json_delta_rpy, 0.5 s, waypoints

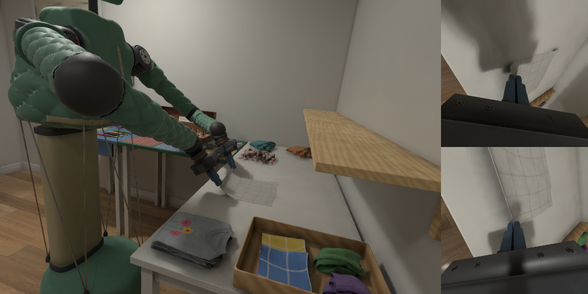R 666 4 830, 60 17 -78, 80 -6 60, 2. L 666 228 829, 57 -30 -77, 77 -12 62, 2. Base. Camera 931 -849 1213, -29 92 -25, 94 32 8

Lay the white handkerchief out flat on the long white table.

{"right": {"position": {"x": -34.1, "y": -0.4, "z": -17.3}, "rotation": {"roll": -0.2, "pitch": 0.1, "yaw": -0.1}, "grip": 0.00}, "left": {"position": {"x": -33.5, "y": -0.5, "z": -17.1}, "rotation": {"roll": 0.1, "pitch": 0.1, "yaw": 0.0}, "grip": 0.00}, "base": {"forward": -0.1, "left": 0.1, "turn_left": 0.0}}
